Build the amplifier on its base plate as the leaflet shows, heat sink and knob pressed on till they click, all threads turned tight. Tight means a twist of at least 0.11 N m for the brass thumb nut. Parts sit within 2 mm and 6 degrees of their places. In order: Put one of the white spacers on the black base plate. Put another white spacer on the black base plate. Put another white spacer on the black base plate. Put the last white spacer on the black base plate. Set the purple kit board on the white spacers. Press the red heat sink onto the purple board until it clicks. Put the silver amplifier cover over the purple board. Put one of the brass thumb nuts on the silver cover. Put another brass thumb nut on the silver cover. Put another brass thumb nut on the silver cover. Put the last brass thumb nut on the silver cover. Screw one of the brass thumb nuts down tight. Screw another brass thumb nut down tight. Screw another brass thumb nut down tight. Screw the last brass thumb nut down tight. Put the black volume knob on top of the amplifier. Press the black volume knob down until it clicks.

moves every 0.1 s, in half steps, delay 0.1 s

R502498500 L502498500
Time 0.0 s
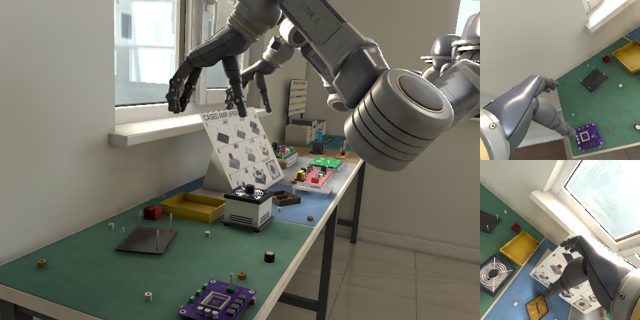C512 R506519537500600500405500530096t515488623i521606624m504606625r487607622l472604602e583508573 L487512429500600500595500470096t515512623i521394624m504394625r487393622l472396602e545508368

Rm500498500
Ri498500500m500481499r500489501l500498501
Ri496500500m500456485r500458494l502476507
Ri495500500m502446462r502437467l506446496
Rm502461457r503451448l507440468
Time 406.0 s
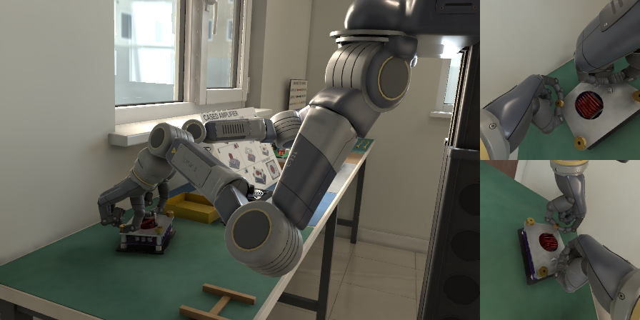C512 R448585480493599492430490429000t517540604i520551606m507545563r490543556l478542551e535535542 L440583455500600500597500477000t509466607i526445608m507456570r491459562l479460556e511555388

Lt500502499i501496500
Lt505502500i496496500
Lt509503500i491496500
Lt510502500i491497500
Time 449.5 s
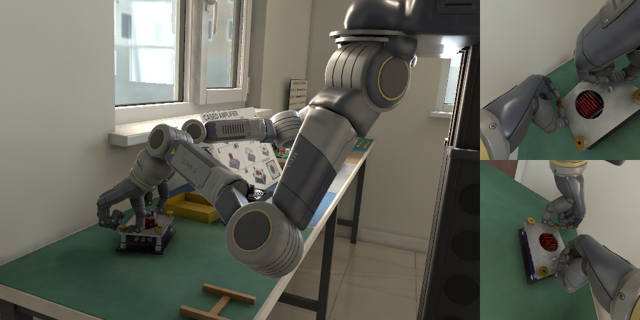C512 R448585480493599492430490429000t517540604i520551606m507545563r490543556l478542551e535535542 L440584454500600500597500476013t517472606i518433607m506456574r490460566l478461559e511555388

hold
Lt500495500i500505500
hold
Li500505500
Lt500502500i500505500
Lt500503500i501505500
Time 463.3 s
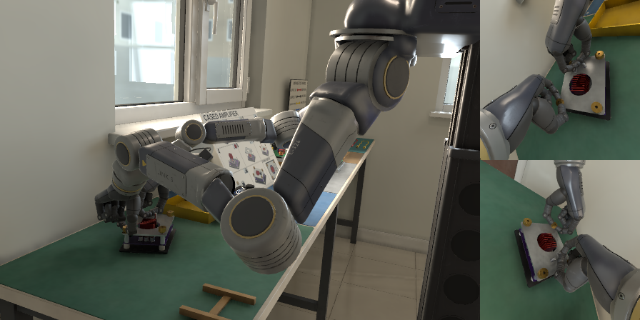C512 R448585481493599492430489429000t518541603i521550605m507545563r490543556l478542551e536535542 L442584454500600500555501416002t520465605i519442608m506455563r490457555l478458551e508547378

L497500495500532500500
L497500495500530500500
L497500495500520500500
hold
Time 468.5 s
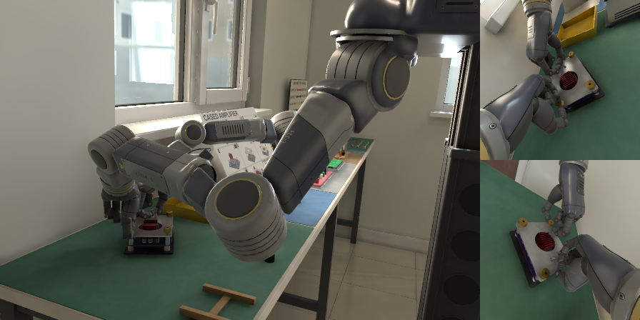C512 R448585479493599491431489429000t517542603i521550605m507545563r490543556l478542551e535535542 L445584452501600499525499403012t517472607i517434608m506456574r490460566l479461560e505544377

L500500502500466502500
L500502500500466500500
L500500500500464500500
L500500500500464500500e515510499
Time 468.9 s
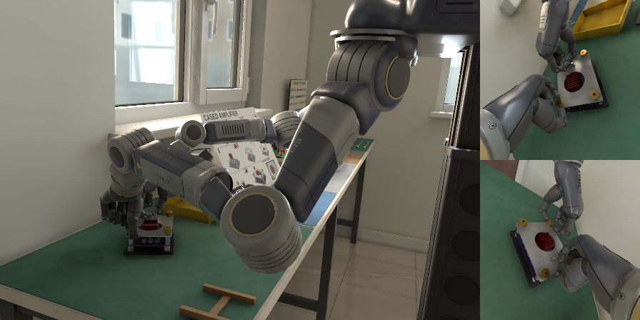C512 R448585479493599491431489429000t517542603i521550605m507545563r490543556l478542551e535535542 L445584452500600500550500413012t517472607i517434608m506456574r490460566l479461560e510548376

L500500502500466500500
L500500500500466500500
L502500500500464500500
L502500502498464500500
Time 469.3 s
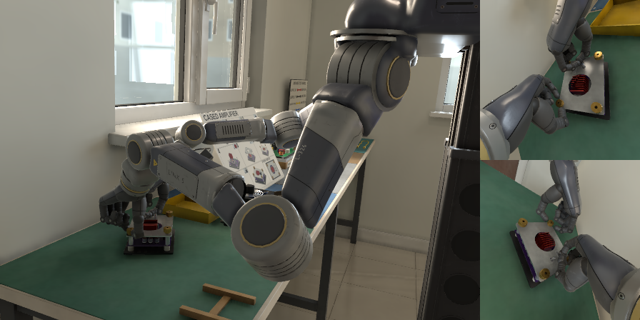C512 R448585479493599491431489429000t517542603i521550605m507545563r490543556l478542551e535535542 L445584452500600500572500430012t517472607i517434608m506456574r490460566l479461560e513551377

L500500502498466500500
L500500500500466500500
L502502500500464500500
L502502502500464500500
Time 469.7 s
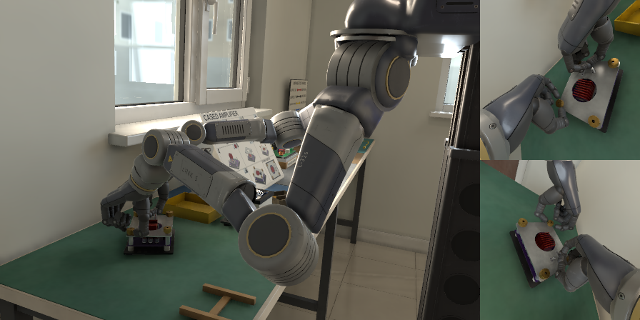C512 R448585479493599491431489429000t517542603i521550605m507545563r490543556l478542551e535535542 L445584452500600500588500452012t517472607i517434608m506456574r490460566l479461560e516555382

L500500502498466502500e498508518
L500500500498474502500
L500500502500488500500
hold
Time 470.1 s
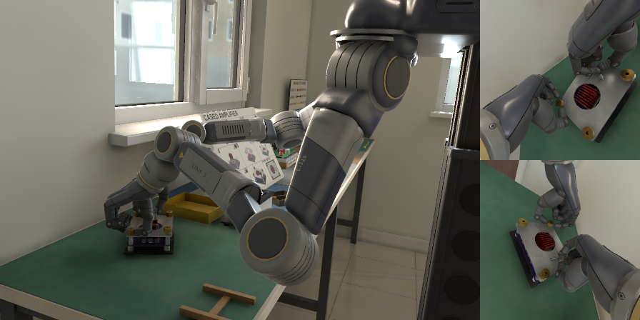C512 R448585479493599491431489429000t517542603i521550605m507545563r490543556l478542551e535535542 L445584452500600500595500470012t517472607i517434608m506456574r490460566l479461560e516556385

hold
Lt500496500i500504500
Lt500495500i500505500
hold
Li500505500
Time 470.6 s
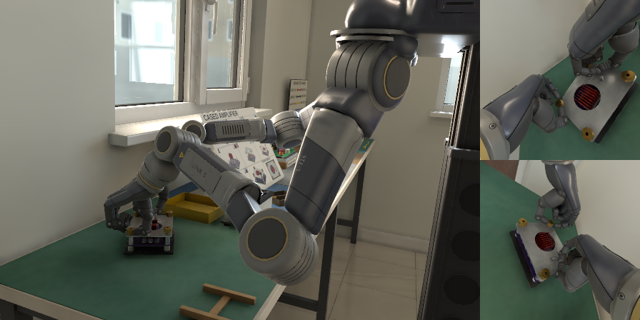C512 R448585479493599491431489429000t517542603i521550605m507545563r490543556l478542551e535535542 L445584452500600500595500470007t517469607i518438608m506456574r490460566l479461560e516556385

Lt500503499i500505500
Li500505500
Lt501497498i501503498
Lt501488496i502510494m500500498r500499498l500499498
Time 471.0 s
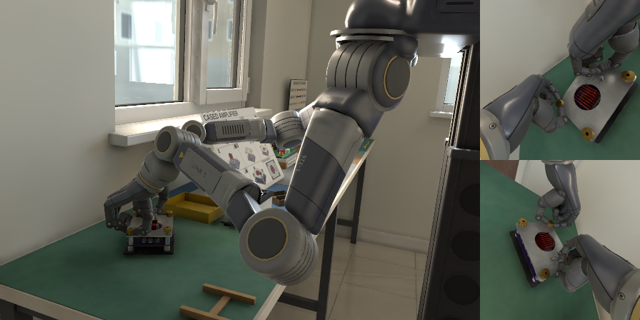C512 R448585479493599491431489429000t517542603i521550605m507545563r490543556l478542551e535535542 L445584452500600500595500470007t517470606i518441608m507456574r490460566l479461560e516556385

Lt502481491i503515489m500500497r500500497l501500497
Lt502481490i504517488m500500497r500500497l501500497
Lt503480490i504519488m500500497r500500497l501499497
L500500502m500500497r500500497l501500498
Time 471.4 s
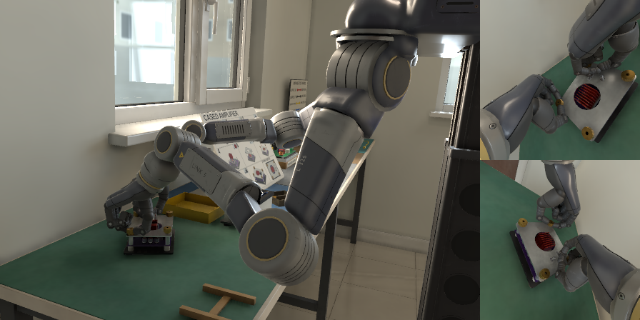C512 R448585479493599491431489429000t517542603i521550605m507545563r490543556l478542551e535535542 L445584452500600500595500470003t518466605i519442608m507456571r490460563l479461557e516556385

Li504519487m500500497r500500497l500500498
Lt502481489i504520487m500500497r500499497l500500498
hold
Lm500500497r500499497l500499498
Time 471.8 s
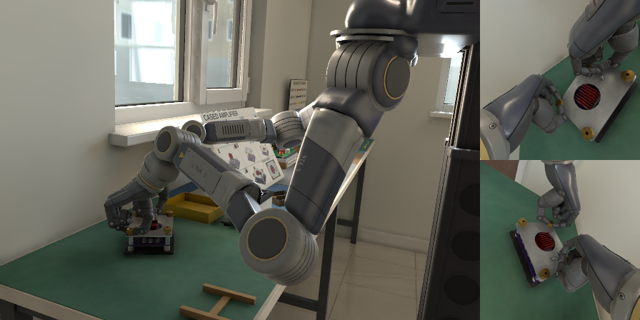C512 R448585479493599491431489429000t517542603i521550605m507545563r490543556l478542551e535535542 L445584452500600500595500470002t518466606i519443608m507456567r490459559l479460554e516556385

L500500500500510500500
L500500500500522500500
L500500500498524500500m500499498r500499499l500499499
L498500500498522500500
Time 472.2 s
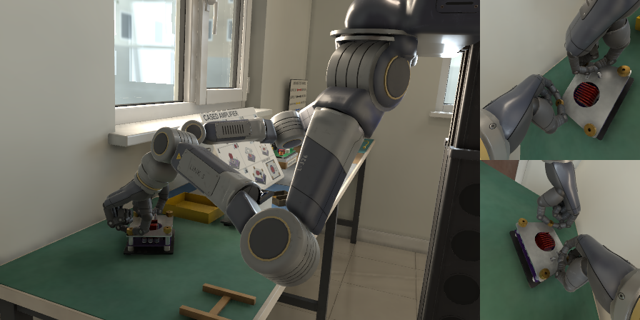C512 R448585479493599491431489429000t517542603i521550605m507545563r490543556l478542551e535535542 L445584452500600499591500458002t519466606i519442608m507456564r490458557l478459552e516555383

L500500500500514500500
hold
hold
L500500500500512498500
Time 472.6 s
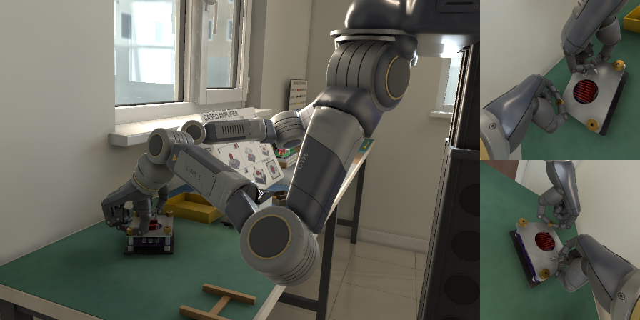C512 R448585479493599491431489429000t517542603i521550605m507545563r490543556l478542551e535535542 L445584452500600499588500453002t520466606i519442608m507455563r490458556l478458551e516555382

L500502500500524498500
L500500500500526500500e491484482
L500500500500524500500
L496500497500514500500
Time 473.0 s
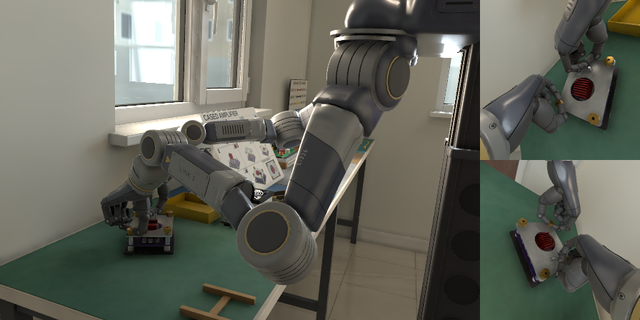C512 R448585479493599491431489429000t517542603i521550605m507545563r490543556l478542551e535535542 L445584452500600500578500438002t520465606i519443608m507455563r490458556l478458551e514552379

hold
hold
L500500500
hold
hold
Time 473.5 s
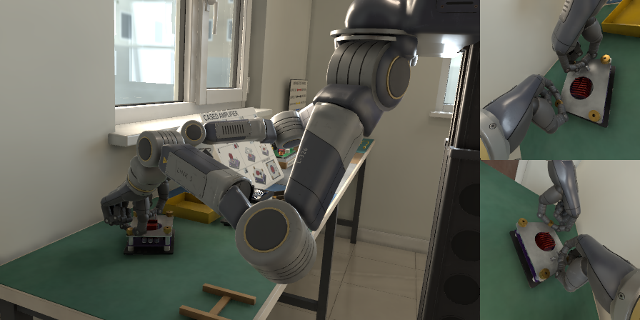C512 R448585479493599491431489429000t517542603i521550605m507545563r490543556l478542551e535535542 L445584452500600500577500436001t520465606i519443608m507455563r490458556l478458551e514552378

hold
L500500500
hold
Rt502503501i500495500
Ri500496500
Rt501502500 Li503518488r499499499
Lt499491495i501509495
Ri499496500 Lt500501500i500501500r500501500
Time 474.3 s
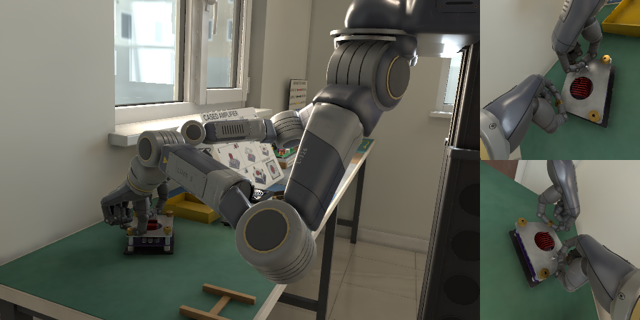C512 R448585480493599492431489429000t517542602i522550605m507545563r490543556l478542551e535535542 L445584452500600500577500436002t520465606i519443608m507455563r490457556l478458551e514552378

Rt501503501 Lt500502500i500499500r501501500
Lt500503501i500498500
Rt502504501i499495500 Lt500504499i500497499
Lt499508501i499492499m500501503r500501502l500501502
Lt498505500i499491499m500501506r500501506l501502503
